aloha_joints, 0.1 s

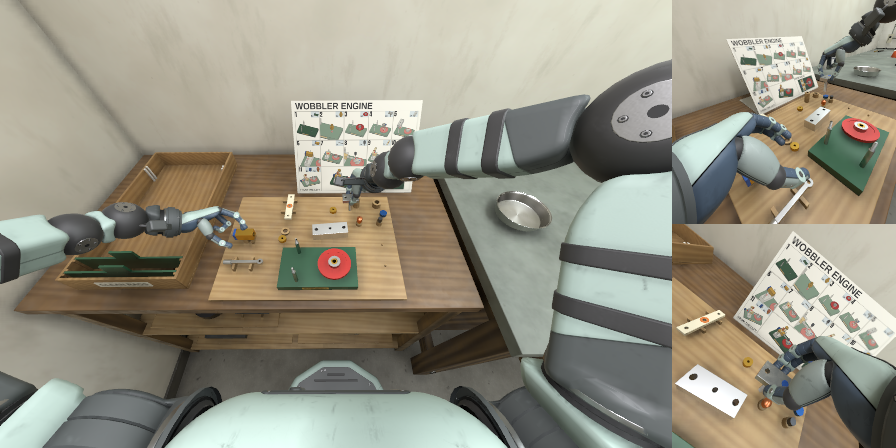R joints 138 9 34 104 23 0 7, 558 -41 153, -1 26 -97, 100 1 -1, 21, tips 13 20 104, 20 53 105, 5 54 105, -8 36 47. L joints 155 60 -5 111 -9 -34 -35, 439 248 141, -25 -68 -69, -94 35 0, 44, tips 13 -11 104, 20 -67 105, 6 -68 105, -8 -33 56. Torso joints 750. Base. Head 0 53. Camera 129 2 595, 60 0 -80, 0 -100 0
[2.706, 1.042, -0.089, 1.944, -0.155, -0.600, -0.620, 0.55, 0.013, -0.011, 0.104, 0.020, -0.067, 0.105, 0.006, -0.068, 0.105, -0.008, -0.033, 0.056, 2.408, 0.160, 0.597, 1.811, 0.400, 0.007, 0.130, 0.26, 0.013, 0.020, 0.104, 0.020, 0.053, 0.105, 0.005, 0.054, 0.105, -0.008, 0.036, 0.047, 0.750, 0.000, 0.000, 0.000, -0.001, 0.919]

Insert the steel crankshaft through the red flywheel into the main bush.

[2.705, 1.041, -0.088, 1.944, -0.155, -0.598, -0.619, 0.55, 0.013, -0.011, 0.105, 0.020, -0.068, 0.105, 0.006, -0.068, 0.105, -0.008, -0.033, 0.056, 2.497, 0.148, 0.656, 2.007, 0.452, 0.087, 0.264, 0.07, 0.015, 0.041, 0.098, 0.018, 0.042, 0.101, 0.004, 0.044, 0.101, -0.008, 0.036, 0.047, 0.750, 0.000, 0.000, 0.000, -0.002, 0.919]
